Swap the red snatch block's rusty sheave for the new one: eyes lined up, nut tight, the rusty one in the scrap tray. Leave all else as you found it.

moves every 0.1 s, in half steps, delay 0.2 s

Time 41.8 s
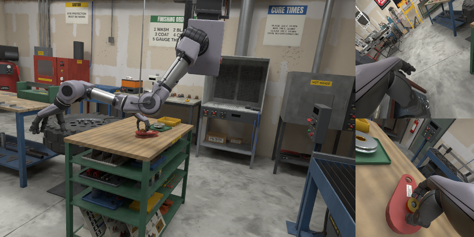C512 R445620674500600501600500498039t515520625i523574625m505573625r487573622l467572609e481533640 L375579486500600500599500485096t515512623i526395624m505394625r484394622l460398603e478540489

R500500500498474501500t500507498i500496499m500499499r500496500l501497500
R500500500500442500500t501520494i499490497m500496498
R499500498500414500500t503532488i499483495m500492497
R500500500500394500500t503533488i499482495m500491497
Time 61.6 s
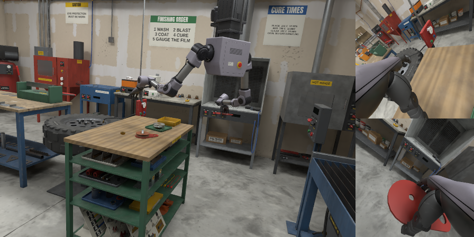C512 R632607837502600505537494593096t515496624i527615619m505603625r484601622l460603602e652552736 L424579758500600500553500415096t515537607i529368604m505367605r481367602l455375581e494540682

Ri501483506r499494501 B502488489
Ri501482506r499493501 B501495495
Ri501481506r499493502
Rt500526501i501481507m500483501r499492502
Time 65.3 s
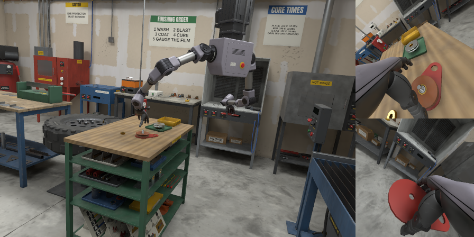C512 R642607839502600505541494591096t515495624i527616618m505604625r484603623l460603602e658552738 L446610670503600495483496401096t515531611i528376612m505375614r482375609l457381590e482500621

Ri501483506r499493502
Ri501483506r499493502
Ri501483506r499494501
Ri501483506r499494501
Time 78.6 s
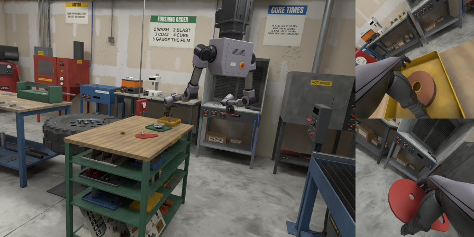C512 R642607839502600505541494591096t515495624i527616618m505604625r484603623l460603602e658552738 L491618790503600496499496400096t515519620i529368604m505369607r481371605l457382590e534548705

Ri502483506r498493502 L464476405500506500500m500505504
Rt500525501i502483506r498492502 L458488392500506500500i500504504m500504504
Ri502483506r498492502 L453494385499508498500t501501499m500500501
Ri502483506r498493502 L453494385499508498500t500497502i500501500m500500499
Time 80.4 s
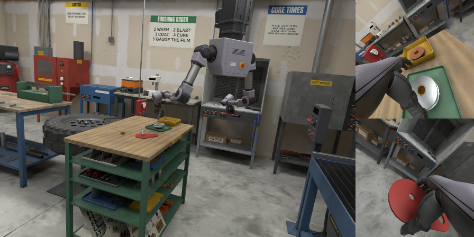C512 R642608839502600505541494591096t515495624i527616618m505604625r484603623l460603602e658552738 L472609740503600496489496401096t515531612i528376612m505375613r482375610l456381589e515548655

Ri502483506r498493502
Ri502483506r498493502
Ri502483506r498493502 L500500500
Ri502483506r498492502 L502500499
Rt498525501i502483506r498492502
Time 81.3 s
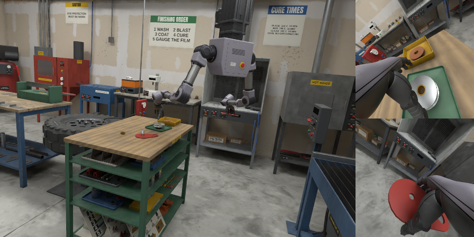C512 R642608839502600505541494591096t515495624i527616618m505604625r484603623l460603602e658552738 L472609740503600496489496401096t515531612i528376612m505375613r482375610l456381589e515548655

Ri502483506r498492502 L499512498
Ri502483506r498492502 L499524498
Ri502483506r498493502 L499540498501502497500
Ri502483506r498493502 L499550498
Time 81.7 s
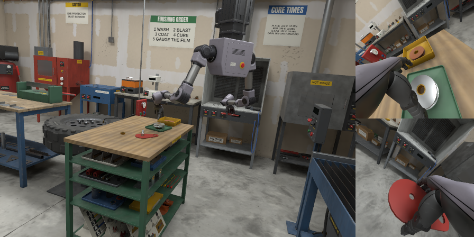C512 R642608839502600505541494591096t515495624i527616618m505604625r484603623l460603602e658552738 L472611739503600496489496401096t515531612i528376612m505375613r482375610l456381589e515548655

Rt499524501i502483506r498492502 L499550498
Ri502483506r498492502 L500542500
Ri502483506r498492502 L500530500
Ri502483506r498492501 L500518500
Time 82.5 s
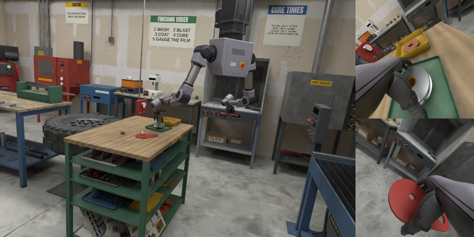C512 R642608839502600505541494591096t515495624i527616618m505604626r484603623l460603602e658552738 L472624739504600496488496401096t515531612i528376612m505375613r482375610l456381589e516549661

Rt500524501i502483506r498492502 Lt500492506i499508506m500507506r501508506l502507506
Ri502483506r498493502 Lt500489506i499510507m500510507r501511507l502509508
Ri502483506r498493502 Lt500489505i499511507m500511507r501511507l502509507
Ri502483506r498493502 Li499511507m500511507r501511507l502510507
Ri502483506r498492501 Li500500499m500505503r501511505l502509506
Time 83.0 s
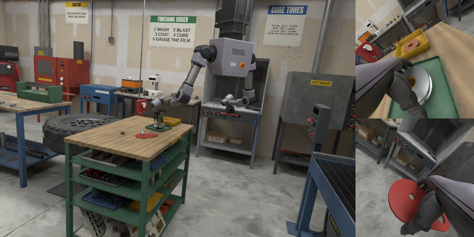C512 R642608839502600505541494591096t515495624i527616618m505604626r484603623l460603602e658552738 L472624739504600496488496401096t515523618i527384618m505383619r483384616l458389597e516549661

Ri502483506r498492501 Lt500498500m500498498r501511502l502509505
Ri502483506r498493501 L500504496498500501500t500498501r500501500l502507504
Rt499524501i502483506r498493502 Lt500496502i500498499r500499500l501505503
Ri502483506r498493502 Lt500494503i500498499
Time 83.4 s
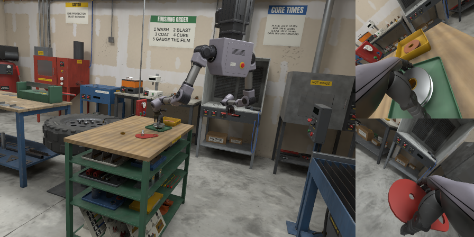C512 R642607840502600505541494591096t515495624i527616618m505604626r484603623l460603602e658552738 L472624739504600496488496401096t515516621i527386619m505387622r484395621l461401604e516549661

Ri502483506r498493502 Lt500491503m500499500r500499500l501503501
Ri502483506r498493502 L500500500t500490502r500499500l501505502
Rt498524501i502483506r498493502 Lt500491501l501507503
Ri502483506r498493501 Lt500495500l502508502
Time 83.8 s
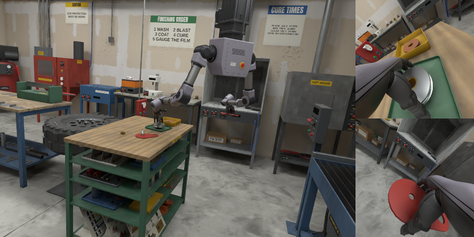C512 R642607839502600505541494591096t515495624i527616618m505604626r484603623l460603602e658552738 L472625739503600496488496401096t515509624i527383617m505385620r484392621l462406607e517549661

Ri502484506r498492501 Lt500499500l502507501
Ri502483506r498492501 Lt500499500l500502500
Ri502483506r498493502 Lt500496500
Ri502483506r498493502 Lt500492500l500500501
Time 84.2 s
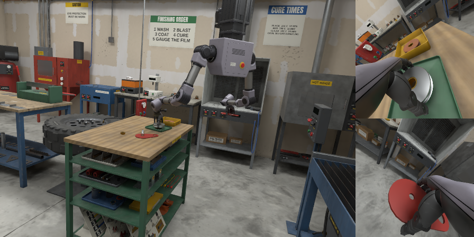C512 R642607839502600505541494591096t515495624i527616618m505604626r484603623l460603602e658552738 L472624739503600496488496401096t515502625i527383617m505384620r484391621l464413609e516549661

Ri502483506r498493502 Lt500490500
Ri502483506r498492502 Lt500489501i500506503m500505502r500499499l496483492
Ri502484506r498492502 Lt501475499i499513505m500509502
Ri502484506r498492502 Lt502463495i499518505m500512502
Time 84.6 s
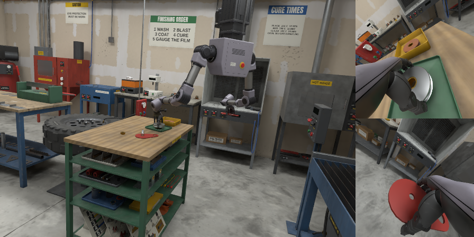C512 R642608839502600505541494591096t515495624i527616618m505604626r484603623l460603602e658552738 L472625738503600495488496401096t515496625i527383617m505385620r484391621l463411609e516549661

Ri502483506r498493501 Lt502463495i499516505r500504501
Ri502483506r498492501 Lt502462493i499519506m500514503r500508502l500502501
Ri502483506r498493501 Li499519507
Ri502483506r498493502 Li499520507r500506502l500502501
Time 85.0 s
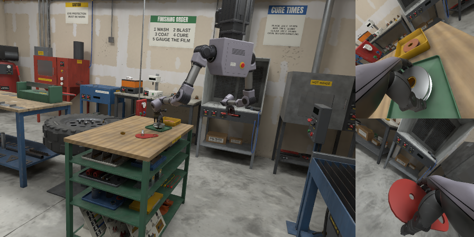C512 R642608839502600505541494591096t515495624i527616618m505604626r484603623l460603602e658552738 L472625738503600496489496401092t515493625i527386618m505386621r483390620l460395601e517549660

Ri502483506r498492502 Li499519506
Ri502483506r498492502
Ri502483506r498493502
Ri502483506r498493502 L499498503
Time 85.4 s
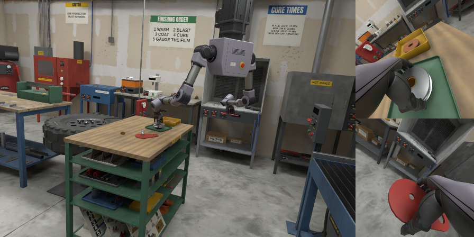C512 R642608839502600505541494591096t515495624i527616618m505604626r484603623l460603602e658552738 L472624738504600496489496401093t515495624i527386619m505387621r484391620l460397602e516549660

Ri502484506r498493502 L499494503
Ri502484506r498492501 L499482503t503461494i499518505m500513503r500506502
Ri502483506r498492501 L499466503
Ri502483506r498493501 L496450500
Ri502483506r498493502 L491436494
Rt499524501i502483506r498493502 L486442474
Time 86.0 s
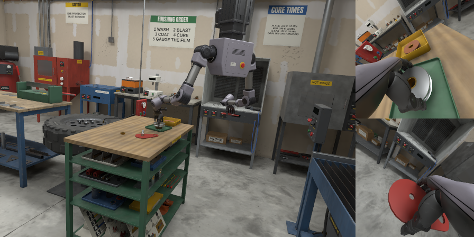C512 R642607839503600505541494591096t515495624i527616618m505604626r484603623l460603602e658552738 L472619738503600495489496401093t515495624i527386619m505387622r484391620l460397602e516549658

Ri502483506r498492502 L479458452i499517505m500512502r500507502
Ri502483506r498493502 L470476427500502500500
Ri502483506r498493502 L462488406
Ri502483506r498493502 L456496397502504499500
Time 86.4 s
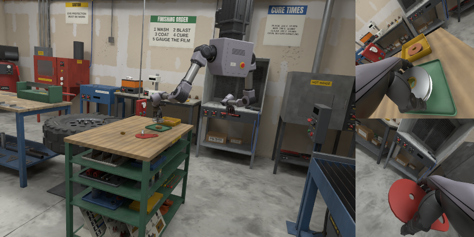C512 R642607839502600505541494591096t515495624i527616618m505604626r484603623l460603602e659552738 L468611728503600495488495401093t515495624i527386619m505387622r484391620l460397602e509542644

Ri502484506r498492501 L457498395
Ri502484506r498492501 L456496393
Ri502483506r498493501 L456496393500502500500t504461494i499516505r500507502
Ri502483506r498493502 L456498393
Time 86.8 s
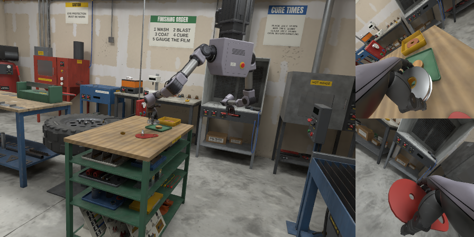C512 R642607839502600505541494591096t515495624i527617618m505604626r484603623l460603602e659552738 L460612705504600495486496401093t515495624i527386619m505387622r484391620l460397602e496524627

Ri502483506r498493502 L457498395500502500500
Ri502483506r498493502 L461498401500502500500
Ri502483506r498493502 L462496410500502500500
Ri502483506r498492502 L472496433
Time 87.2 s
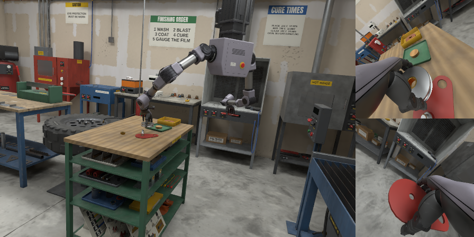C512 R642607839502600505541494591096t515495624i527616618m505604626r484603623l460603602e659552738 L451612682503600495484495401093t516495624i527386619m505387622r484391621l460397602e487508622

Ri502483506r498492501 L481496455t502461494i500516505r500507502
Ri502483506r498492501 L491496478i500516505r500507502
Ri502483506r498493501 L496494493i500516505r500507502
Ri502483506r498493502 Li500516505r500508502
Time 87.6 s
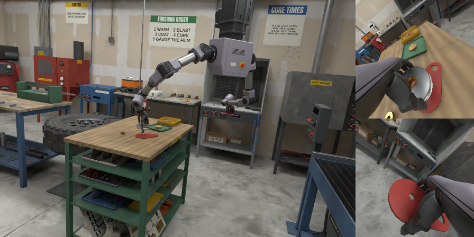C512 R642607839502600505541494591096t515495624i527616618m505604626r484603623l460603602e658552738 L447613671503600495484496401093t516495624i527386619m505387622r484392621l460397602e484504621

Ri502483506r498493502 Li500516505r500508502
Ri502483506r498493502 Li500515505r500508502
Ri502483506r498493502 Li500515505r500507502
Ri502484506r498493502 L497494502503502501500i500515505r500507502
Ri502484506r498492501 Li500516505r500508502
Ri502483506r498492501 Li500516505r500508502
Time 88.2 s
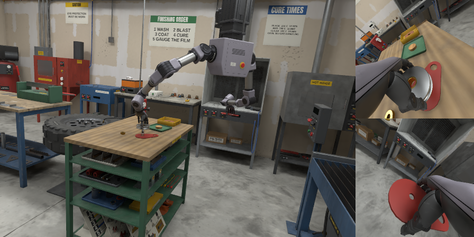C512 R642607839503600505541494591096t515495624i527616618m505604626r484603623l460603602e658552738 L447613671503600495483495401093t516495624i527386619m505387622r484392621l460397602e484504622

Ri502483506r498493501 Li500515505r500508502
Ri502483506r498493502 Li500515505r500508502
Ri502483506r498493502 L498496501t501461494i500515505r500508502
Ri502483506r498493502 L498502501500498500500i500515505m500511502r500508502
Ri502483506r498493502 L498510501i500515505r500508502
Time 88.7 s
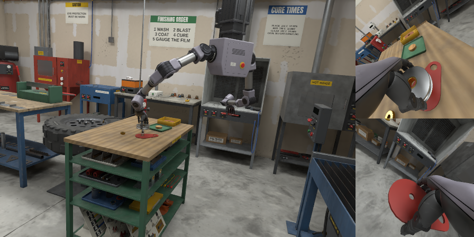C512 R642607839503600505541494591096t515495624i527616618m505604626r484603623l460603602e658552738 L446613671503600495483496402093t516495624i527386619m505387622r484392621l460397602e484504622

Ri502483506r498493502 L498518504i500515505r500508502
Ri502483506r498492501 L497524502i500515505r500508502
Ri502483506r498492501 L497526502501500502500i500515505r500508502
Ri502483506r498493501 L498526501t503461494i500515505r500508502
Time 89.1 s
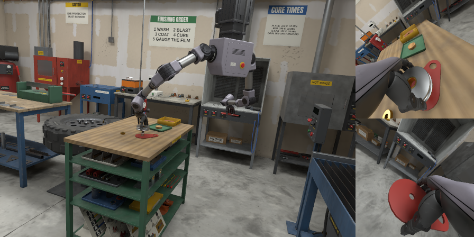C512 R642607839503600505541494591096t515495624i527616618m505604626r484603623l460603602e658552737 L446617671504600495484496401093t515495624i527386619m505387622r484391620l460397602e487511623

Ri503483506r498493502 L498524501i500515505r500508502
Ri503483506r498493502 L498524501i501515505r500508502
Ri503483506r498493502 L497524502i501514505r500508502
Ri503483506r498493502 L497518502i501514505r500508502
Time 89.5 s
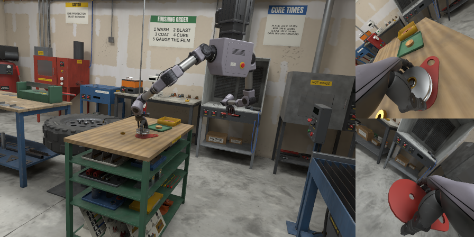C512 R642607839503600505541494591096t515495624i527616618m505604626r484603623l460603602e658552737 L446624671503600495484495401093t515495624i527386619m505387622r484391620l460397602e491519627

Ri503484506r498493502 L499510503i501514505r500508502
Ri503484506r498492501 L498502501i501514505r500508502
Ri503483506r498492501 Li501514505r500508502
Ri503483506r498493501 Li501515505r500508502
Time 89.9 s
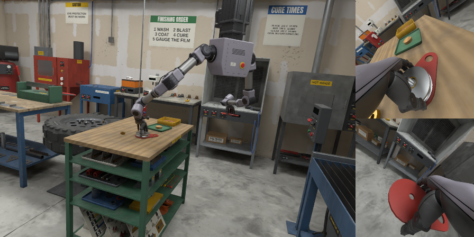C512 R642607839503600505541494591096t515495624i527616618m505604626r484603623l460603602e658552737 L446628671503600495484496401093t515495624i527386619m505387622r484392620l460397602e492523630

Ri503483506r498493502 Li501515505r500508502
Ri503483506r498493502 Li501514505r500509502
Ri503483506r498493502 L497504502t501480499i500507502m500506501r500504501
Ri503483506r498493502 Lt500499500i500500501m500500501r500500501
Ri503483506r498493502 Lt500501500i500499500m500499500r500499500l500499500
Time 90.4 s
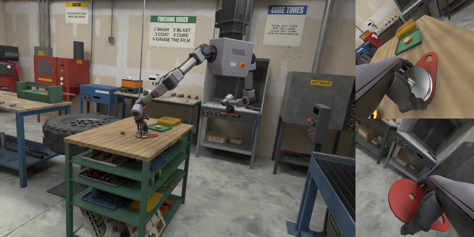C512 R642608839503600505541494591096t515495624i527616618m505604626r484603623l460603602e658552738 L446629671503600495484496401094t516495624i527385619m505387622r484392620l460397602e492523631

Ri503483506r498492501 Lr500499499l500499499
Ri503483506r498492501 L501502502t499500500i500500499m500500499r500499499l500499499
Ri503483506r498493501 L501502502t499500500m500499499r500498499l499497498
Ri503483506r498493502 L500502504t499502499i501495496m500495496r499495497l499494496
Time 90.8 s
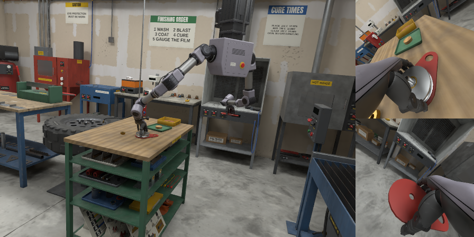C512 R642608839502600505541494591096t515495624i527616618m505604626r484603623l460603602e658552738 L446629671503600496484496401096t516498624i527383618m505385621r484390620l460398603e492523631

Ri503483506r498493502 Lt499500499i501492494m500491493r499492495l498489492
Ri503483506r498493502 L502500506t499502500i501490492m500490492r499490493l498493494
Ri503483506r498493502 Lt499507500i501490491m500490492r499490493l498490492
Ri503484506r498493502 L502500506t499513499i501492492m500490491r499493494l497489489
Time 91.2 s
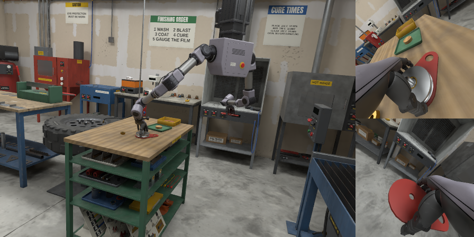C512 R642608839502600505541494591096t515495624i527616618m505604626r484603623l460603602e658552738 L446629672503600495484496401096t515500623i528376612m505377615r483382615l458390598e492524631

Ri503484506r498492501 Lt500514498m500492493r499493493
Ri503483506r498492501 L500494504t500513496r499493493l498491490
Ri503483506r498493501 L501486502t501509495l499495494
Ri503483506r498493502 L500468500r500498499l499498497
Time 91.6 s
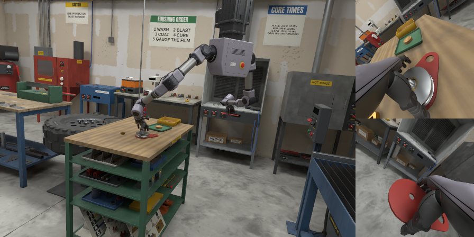C512 R642608839502600505541494591096t515495624i527616618m505604626r484603623l460603602e658552738 L446629673503600495484496401096t515515622i529368604m505367606r482372606l456379587e492523631

Ri503483506r498493502 L500442500t500502498m500501500l500500501
Ri503483506r498493502 L497422499m500502501r500502502l500501502
Ri503483506r498493502 L498410501m500502502r500503502l500502502
Ri503483506r498493502 L501418502m500502503r500503503l501502503
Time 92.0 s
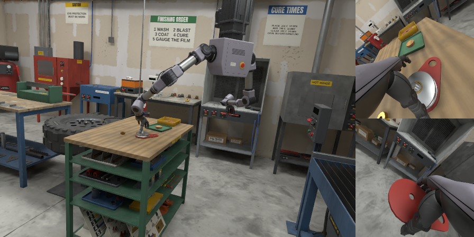C512 R642608839502600505541494591096t515495624i527616618m505604626r484603623l460603602e658552738 L446617672502600495484495401096t515521618i529368604m505367606r481371605l456377585e487510623

Ri503483506r498492501 L504440502i500501501m500503503r500503503l500502502
Ri503483506r498492501 L502468503i500502502m500503503r500503503l501502503
Ri503483506r498493501 L501486502i500503503m500503502r500503502l501502503
Ri503483506r498493502 Li500503503m500503502r500503502l501502503
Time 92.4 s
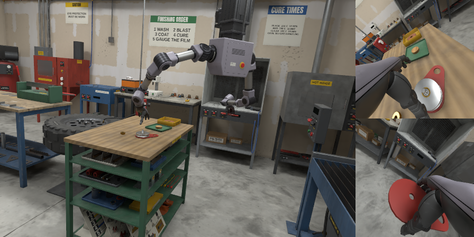C512 R642608839502600505541494591096t515495624i527616618m505604626r484603623l460603602e658552738 L446604673503600495484496401096t515521618i529369605m505371609r482374609l456380588e476489623

Ri503483506r498493502 Li500503503m500503502r500503502l501503503
Ri503483506r498493502 Lm500503502r500503502
Ri503483506r498493502 Li500502502m500503502r500502502l500502502
Ri503483506r498493501 Li500503502m500503503r500502502l500502502
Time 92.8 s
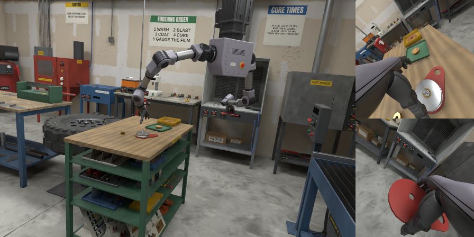C512 R642607839502600505541494591096t515495624i527616618m505604626r484603623l460603602e658552738 L446603672503600495484496401096t515521618i528372609m505375612r482378611l457384592e476488624

Ri503484506r498492501 Li500503503m500503503r500503502l501503502
Ri503483506r498493501 Li500503503m500503503r500503502l501503502
Ri503483506r498493502 Li500503502r500503502l500502502
Ri503483506r498493502 Li500503502m500503502r500503502l500502502
Ri503483506r498493502 Li500503502m500503502r500503502
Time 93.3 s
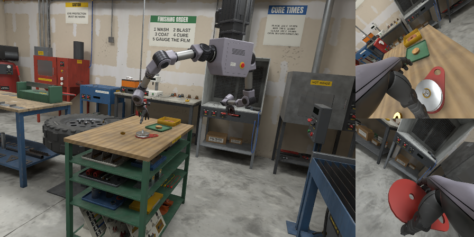C512 R642608839502600505541494591096t515495624i527616618m505604626r484603623l460603602e658552738 L446603672503600495484496401096t515521618i528376612m505378616r483382614l458387595e476488624

Ri503483506r498493502 Li500503502m500503502r500503502l501503502 B500503503
Ri503483506r498493502 Lt500500499i500503502m500503502 B499509508
Ri503483506r498493501 Li500503502m500503502r500501501l500501501 B497517515
Ri503483506r498492501 Li500503502m500503502 B495524522
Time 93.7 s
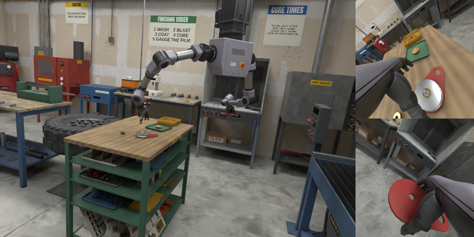C512 R641607839503600505540494591096t515495624i527616618m505604626r484603623l460603602e657552737 L446603671503600495484496401096t515521618i528380614m505382618r483385616l458390597e475488622

Ri503483506r498493501 Li500503502m500502502 B494531528
Ri503483506r498493502 Li500503502 B493538534
Ri503483506r498493502 Li500503502 B492544539
Ri503483506r498493502 Li500502502 B491549544
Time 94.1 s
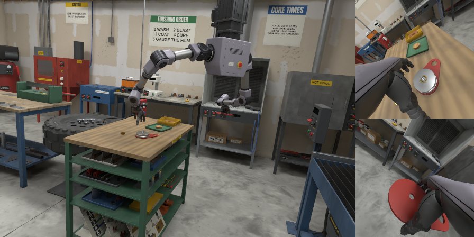C512 R621607835502600506534494594096t515495624i527616618m505604626r484603623l460603602e643552733 L439603653503600496491496400096t515520618i527383617m505385620r483386617l459390598e471488603

Ri503484506r498493502 Li500502502 B489555550
Ri503484506r498493501 B487559554
Ri503483506r498492501 B487562557
Ri503483506r498493501 B487565559
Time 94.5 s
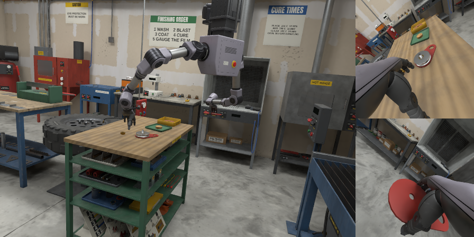C512 R584607821501600506520494598096t515495624i527616618m505604626r484603623l460603602e619552724 L429603616504600496505496400096t515520618i527386619m505385621r483386617l459390598e468488569

Ri503483506r498493502 B486567561
Ri503483506r498493502 B485568562
Ri503483506r498493502 B485569563
Ri503483506r498493502 B485571565
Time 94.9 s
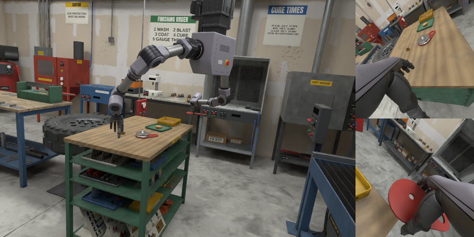C512 R539607796500600506502494600096t515495624i527616618m505604626r484603623l460603602e591552707 L424603566504600497523496403096t515520618i527387620m505385621r483386617l459390598e471488528

Ri503483506r498493502 B485568563
Ri503484506r498493501 B485566560
Ri503484506r498492501 B486564558
Ri503483506r498493501 B487562557
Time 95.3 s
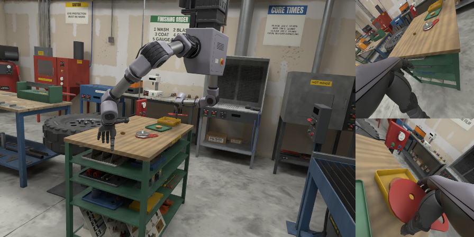C512 R498608762499600506483494598096t515495624i527616618m505604626r484603623l460603602e566552684 L429603514505600498542496409096t515520618i527387620m505385621r483386617l459390598e483488485

Ri503483506r498493502 B489558553
Ri503483506r498493502 B490552547
Ri503483506r498493502 B491548543
Ri503483506r498493502 B492542539
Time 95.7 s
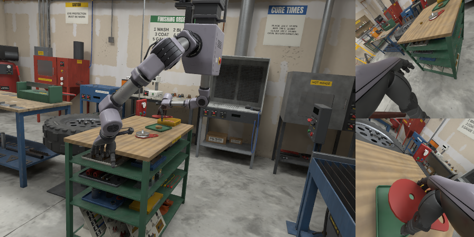C512 R468608726498600506467494594096t515495624i527616618m505604626r484603623l460603602e549552661 L442603470505600499556496417096t515520618i527387620m505385621r483386617l459390598e499489452

Ri503483506r498493501 B493535532
Ri503484506r498493501 B494529526
Ri503483506r498493501 B496522520
Ri503483506r498493502 B498514513
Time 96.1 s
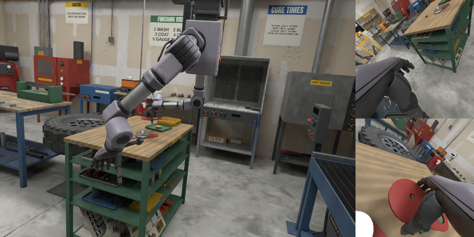C512 R452607700498600506457494590096t515495624i527616618m505604626r484603623l460603602e540552646 L454603443505600499565496424096t515520618i527387620m505385621r483386617l459390598e511489432

Ri503483506r498493502 B499507507
Ri503483506r498493502
Ri503483506r498493502
Ri503483506r498493501
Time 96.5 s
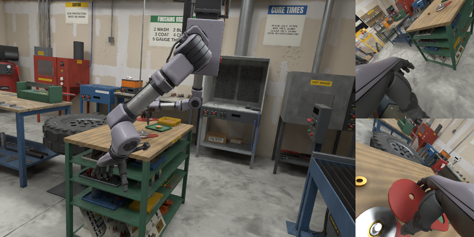C512 R448608692497600505454494588096t515495624i527616618m505604626r484603623l460603602e538552642 L458603435505600499567496426096t515520618i527387620m505385621r483386617l459390598e515489428

Ri503483506r498492501
Ri503483506r498493501
Ri503483506r498493502
Ri503483506r498493502
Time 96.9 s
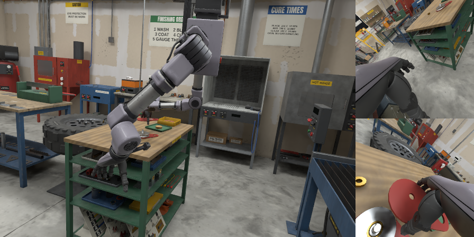C512 R448608692497600505454494588096t515495624i527616618m505604626r484603623l460603602e538552642 L458603435506600499567496426096t515520618i527387620m505385621r483386617l459390598e515488428

Ri503483506r498493502
Ri503484506r498493502
Ri503484506r498493502
R501500494i503483506r498493501
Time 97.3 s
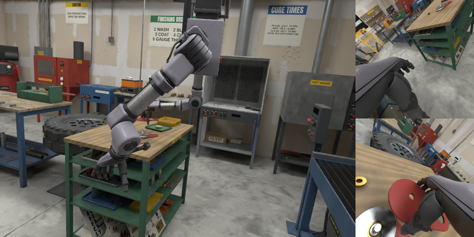C512 R448608692497600505454494588096t515495624i527616618m505604626r484603623l460603602e538552642 L458603435506600499567496426096t515520618i527387620m505385621r483386617l459390598e515488428

R502506485i503483506r498492501
R505516466i503483506r498493501
R507526451503500501500i503483506r498493502
R508534441i503483506r498493502
